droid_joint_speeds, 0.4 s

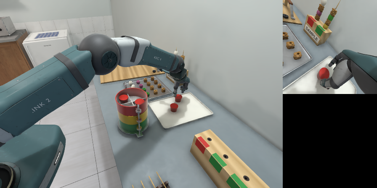R joints -45 66 52 28 8, 587 548 909, -9 2 -100, 78 62 -6, 30, tips 15 15 124, 15 78 125, 6 43 74. Torso joints 665. Base. Camera 406 -118 1382, -3 81 -58, 100 2 -2

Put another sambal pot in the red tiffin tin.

[0.00, 0.07, -0.02, -0.06, 0.00, 0.69, 0.000, 0.000, 0.000, 0.000, 0.000, 0.000, 0.000, 0.000, 0.000, 0.000, 0.000, 0.000, 0.000]
